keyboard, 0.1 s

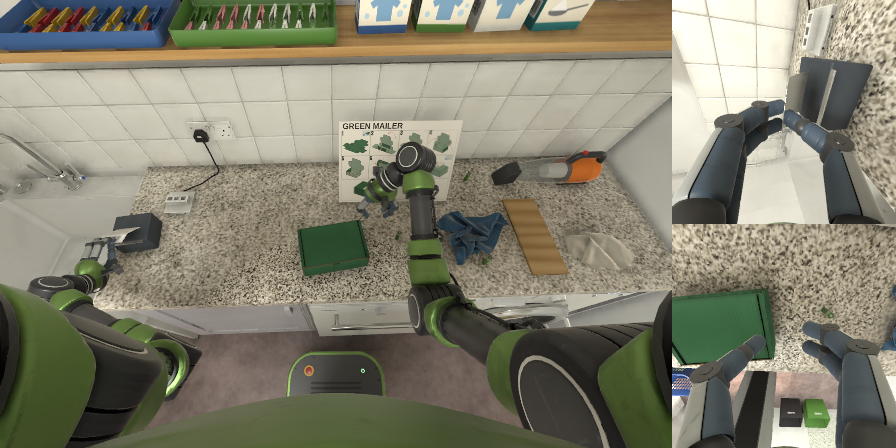R 123 719 454, 0 100 2, 98 0 19, 41, tips 0 -30 146, 12 28 147, -12 28 146. L -682 747 362, -16 26 95, 4 97 -26, 0, tips 0 6 145, 12 -6 146, -12 -7 146. Base. Head 0 60. Camera 895, 0 87 50, 100 0 0

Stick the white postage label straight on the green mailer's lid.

R> x1
